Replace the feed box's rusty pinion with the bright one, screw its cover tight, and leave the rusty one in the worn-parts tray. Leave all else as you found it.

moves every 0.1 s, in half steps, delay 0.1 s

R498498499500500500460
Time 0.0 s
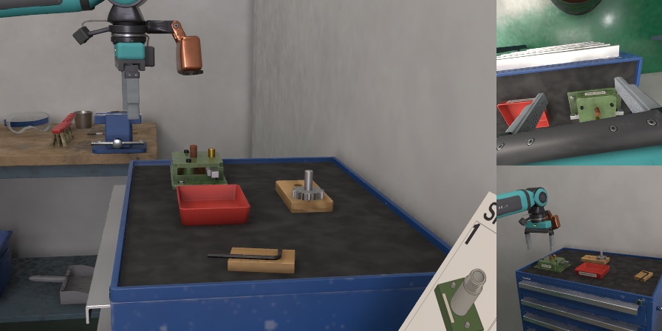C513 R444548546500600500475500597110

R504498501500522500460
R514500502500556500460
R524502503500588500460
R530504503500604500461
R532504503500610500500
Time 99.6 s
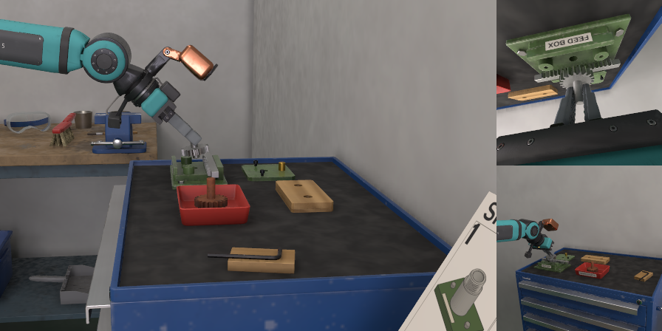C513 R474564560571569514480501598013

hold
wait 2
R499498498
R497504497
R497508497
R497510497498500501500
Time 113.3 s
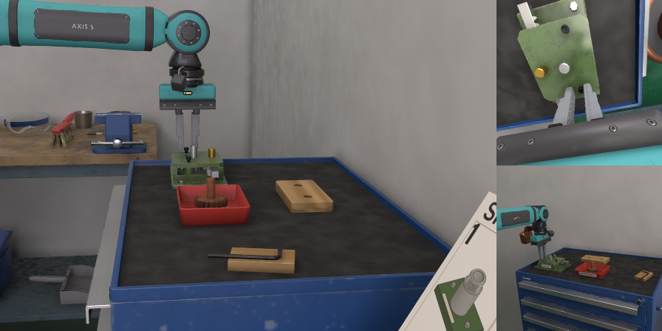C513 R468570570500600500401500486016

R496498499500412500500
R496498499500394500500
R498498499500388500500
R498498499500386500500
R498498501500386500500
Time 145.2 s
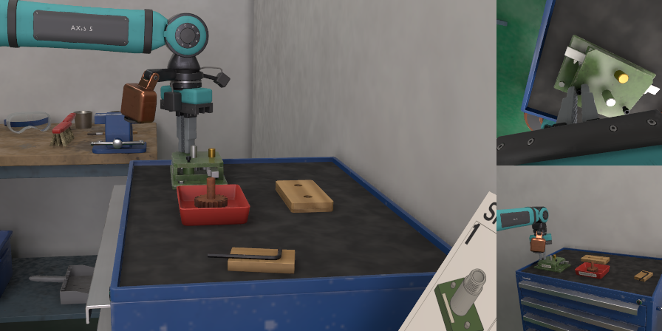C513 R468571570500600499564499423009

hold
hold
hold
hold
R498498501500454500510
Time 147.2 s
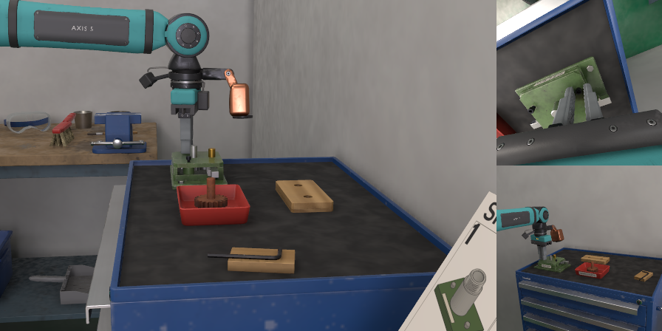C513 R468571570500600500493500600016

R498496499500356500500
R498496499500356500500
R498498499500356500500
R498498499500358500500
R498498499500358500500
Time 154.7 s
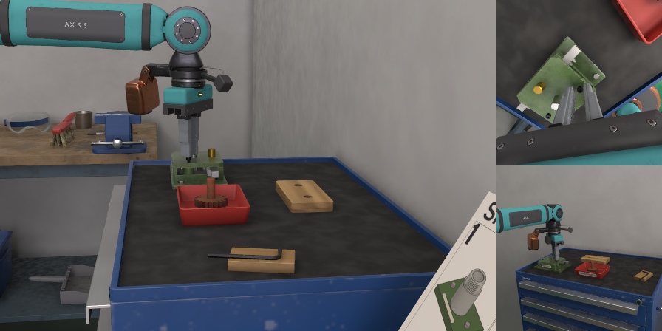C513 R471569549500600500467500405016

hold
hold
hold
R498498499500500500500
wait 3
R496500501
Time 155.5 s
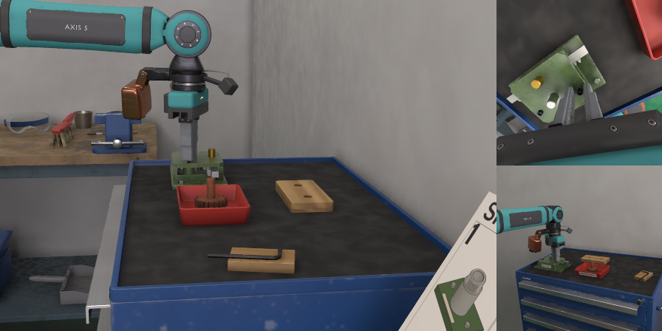C513 R471570549500600500480500402016

hold
R498500501500500500484
hold
hold
hold
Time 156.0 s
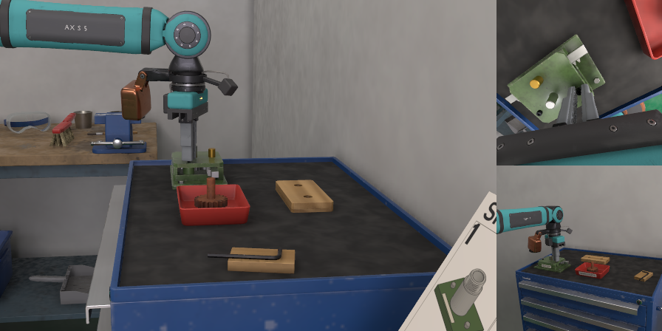C513 R471570549500600500480500402009

R499498502500508500500
R499498502501546498500
R499498502501590498500
R499498502501624498500
R499498502500638500500
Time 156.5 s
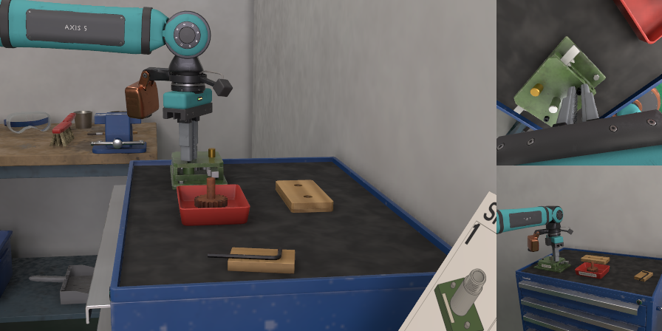C513 R471570549500600500452500412009

R499498502501642498500
R499498502501644498500
R499498502501644498500
R499498502501646498500
R499498502501646498500
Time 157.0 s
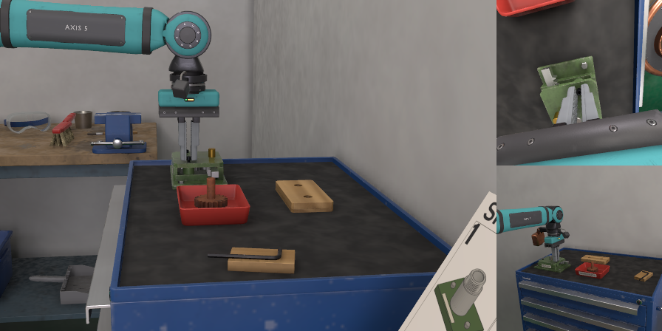C513 R471570549499600499400499494009

R499498502501646498500
R499498502501644498500
R499498502501644498500
R499498502501644498500
R499498502499644498500
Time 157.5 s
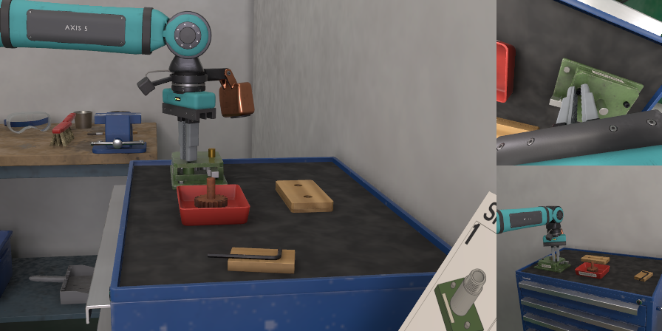C513 R471570549499600500443499582009

R499498502499644498500
R499498502499644498500
R499498502501646498500
R499498502500646500500
R499498502500644500500
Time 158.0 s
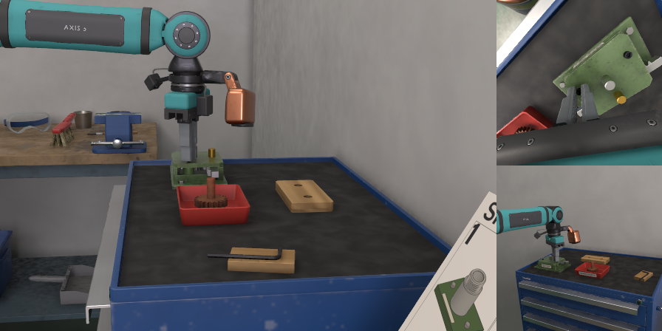C513 R471570549500600500541500591009

R500498500500644500500
R500498500500644500500
R500498500500644500500
R500498500500644500500
R500498500500644500500
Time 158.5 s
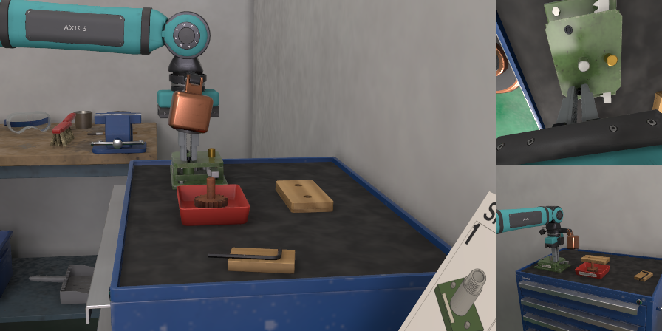C513 R471570549500600500599500512009

R499498502500646500500
R499498502500646500500
R499498502500646500500
R499498502500636500500
R500498500500598500500
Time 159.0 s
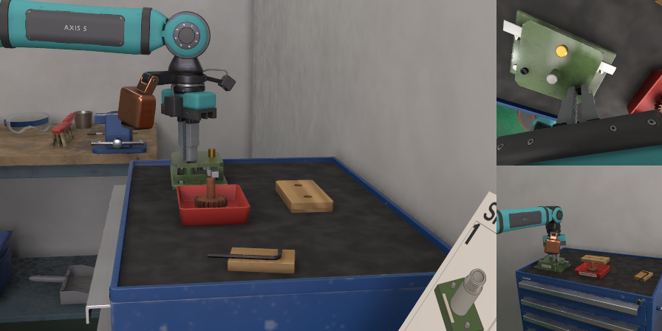C513 R471570549500600500561500421009

R500498500500554500500
hold
hold
hold
hold
R498498499
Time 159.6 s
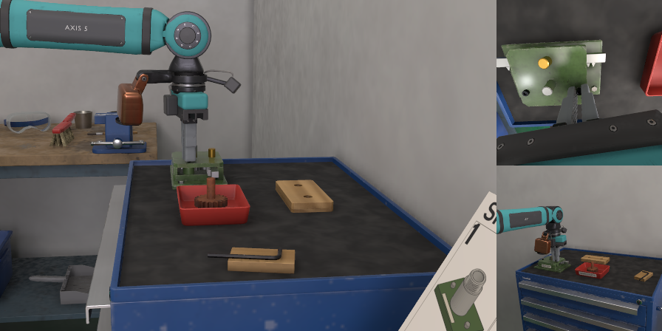C513 R471570549500600499532500405009

hold
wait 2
R498498501501456498510
R498496501501410498507
R498496501500372500500
R498496499500360500500
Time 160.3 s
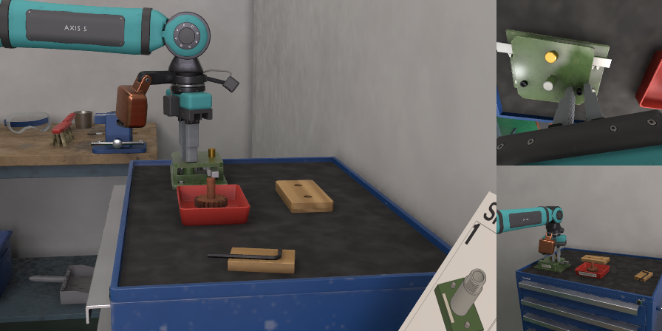C513 R471570549500600500558500418016

R498498499500356500500
R498498499500356500500
R498498501500356500500
R498498501498356499500
R498498501501356498500
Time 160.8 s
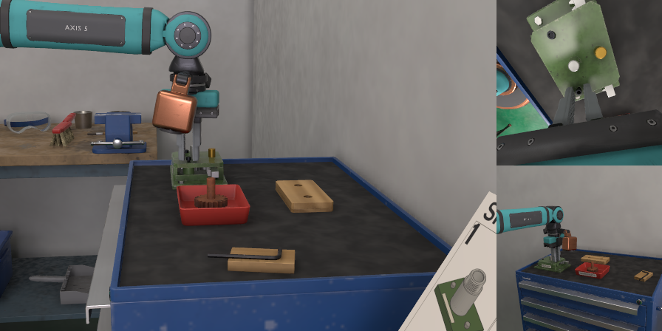C513 R471570549500600500600500507016

R498496501501358498500
R498496499501358498500
R498496499501358498500
R498498499500356500500
R498498501500356500500
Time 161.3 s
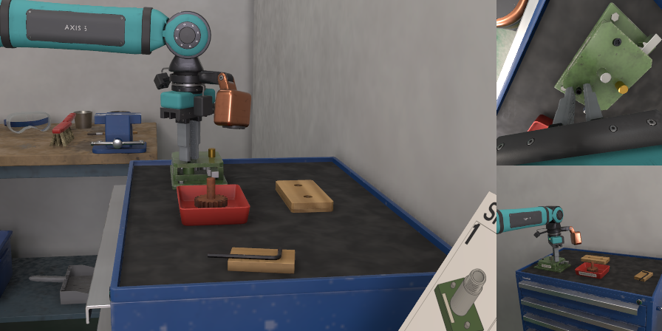C513 R471570549500600500546500589016

R498498501500356500500
R498498501501356498500
R498498499501358498500
R498498499501358498500
R498498499500358500500
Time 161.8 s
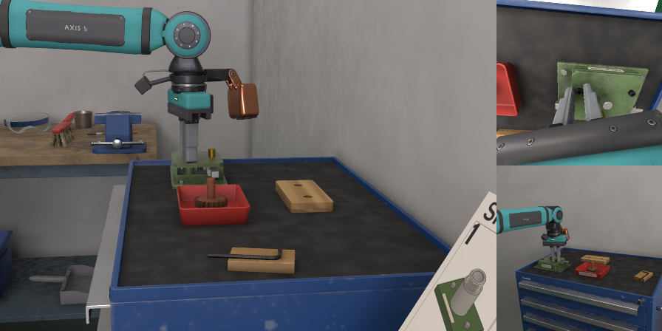C513 R471570549500600500448500585016

R498496501500356500500
R498496501500356500500
R498496501500356500500
R498498499500356500500
R498498499500358500500
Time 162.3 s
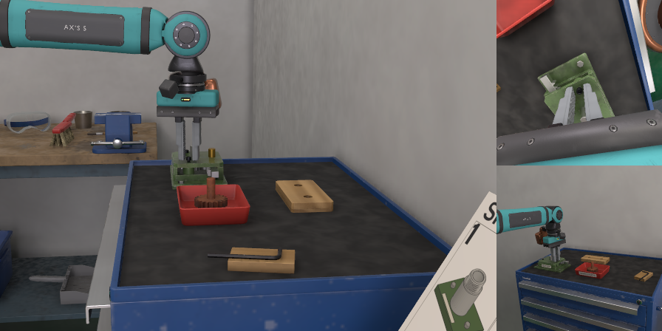C513 R471570549501600500400501499016

R498498499500358500500
R498498499498358499500
R498498499498356499500
R498498501498364501500
R498498501499402502500
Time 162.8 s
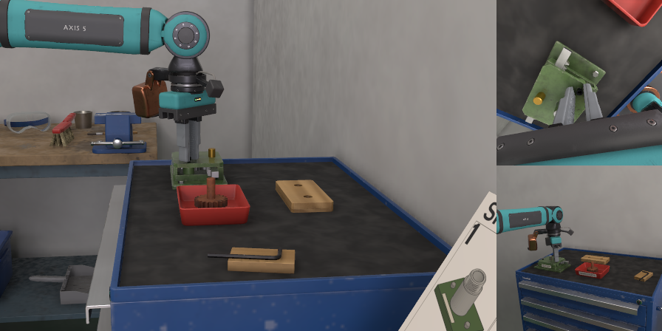C513 R471570549501600500449501414016

R498498501499454502484
R498498499500526500500
R498496499500586500500
R498496501500624500500
R498498501500640500500
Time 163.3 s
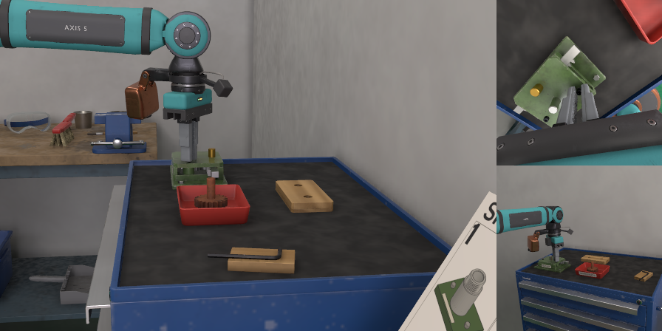C513 R471570549500600500452500412009

R498498501500644500500
R498498501501644498500
R499498502501644498500
R499498502501642498500
R499498502501644498500
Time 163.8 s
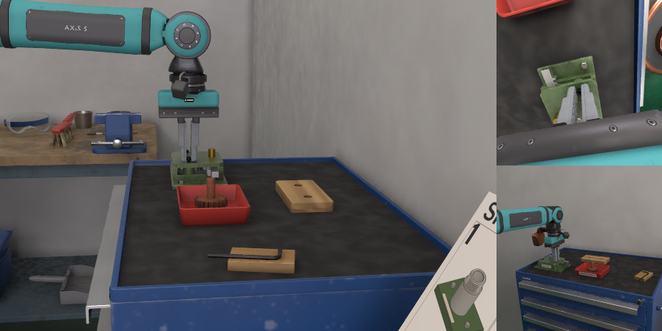C513 R471570549500600500400500495009

R499498502501642498500
R499498502501644498500
R499498502501644498500
R499498502501644498500
R499498502501644498500
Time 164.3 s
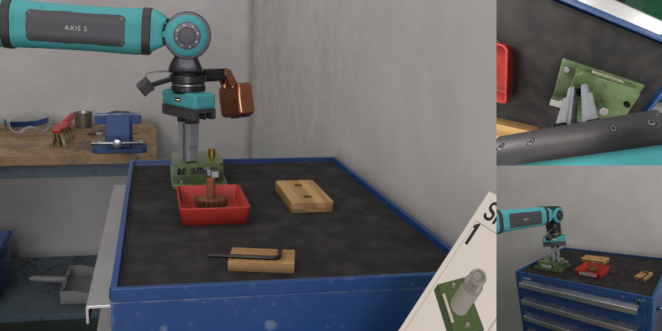C513 R471570549500600500444500583009

R499498502500642500500
R499498502498642499500
R500498500498642499500
R500498500498644499500
R500498500501644498500
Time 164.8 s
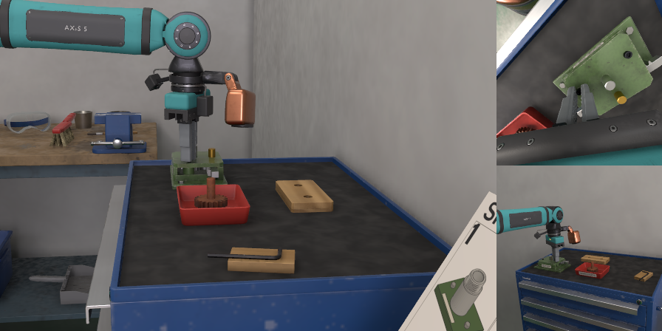C513 R471570549500600500542500591009

R500498500501644498500
R500498500500644500500
R500498500500644500500
R500498500500644500500
R500498500500642500500
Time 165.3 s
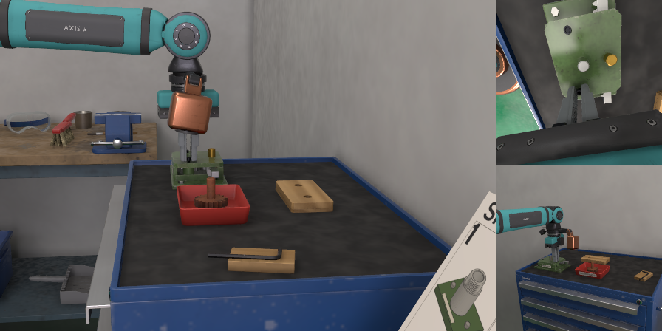C513 R471570549500600500599500510009

R500498500500642500500
R500498500500642500500
R498498499500644500500
R498498499500636500500
R498498499500598500500
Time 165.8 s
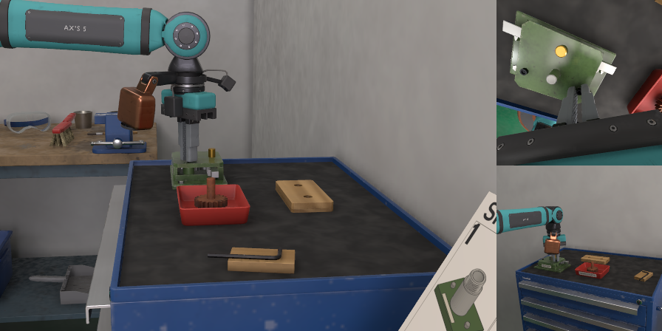C513 R471570549500600500561500420009

R498496499500554500500
hold
hold
hold
hold
R498496501500454500510
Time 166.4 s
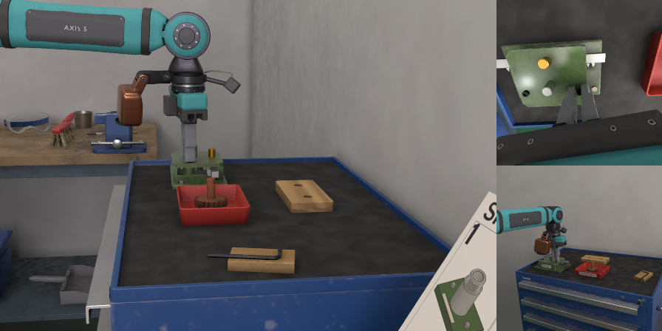C513 R471570549500600500531500405009

R498496501500408500507
R498496501500370500500
R498498499500360500500
R498498499500358500500
R498498499500356500500
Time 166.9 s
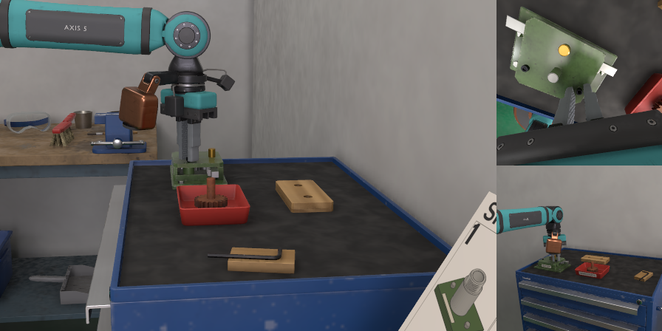C513 R471570549500600500579500439016

R498498501498356499500
R498498501499356498500
R498498501501356498500
R498498501500356500500
R498498499500356500500
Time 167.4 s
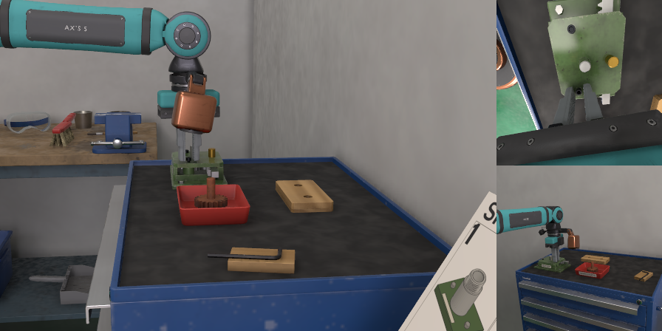C513 R471570549500600500593500536016

R498498499500356500500
R498498499501358498500
R498498501501358498500
R498498501501358498500
R498496501500356500500
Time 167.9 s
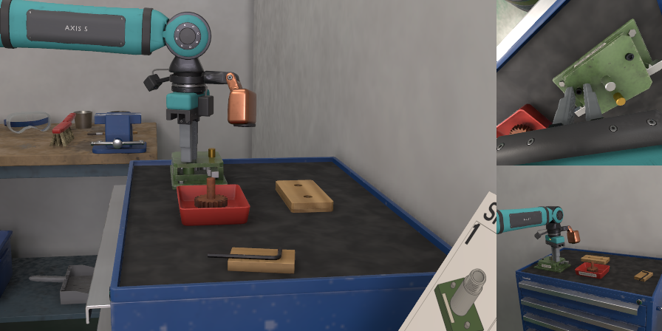C513 R471570549500600500517500599016

R498496499500356500500
R498496499500356500500
R498498499500356500500
R498498499500356500500
R498498501500356500500
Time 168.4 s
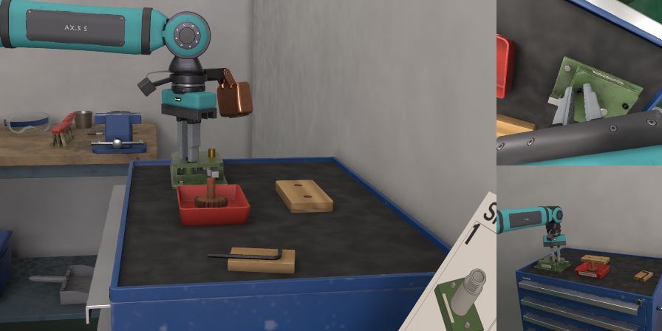C513 R471570549500600500424500565016

R498498501500358500500
R498498501500358500500
R498498499500356500500
R498498499500356500500
R498496499499356502500
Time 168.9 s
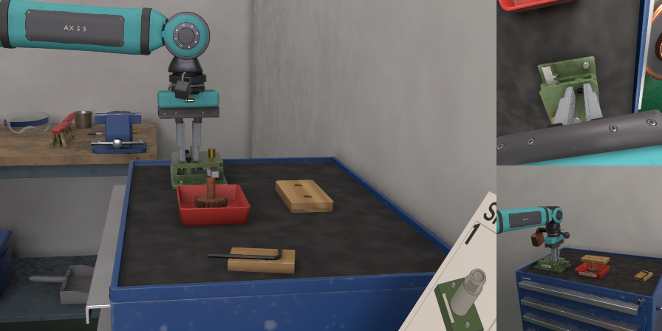C513 R471570549501600500405501469016

R498496501499356502500
R498498501500364500500
R498498501500402500500
R498498499500454500484
R498498499498528499500
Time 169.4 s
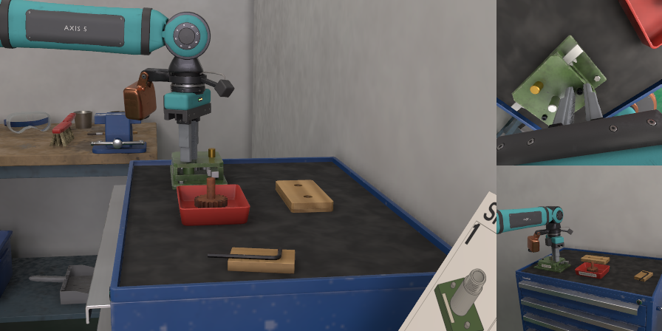C513 R471570549500600501472501404016

R498498499500586500500
R499498502500624500500
R499498502500640500500
R499498502500644500500
R499498502500644500500
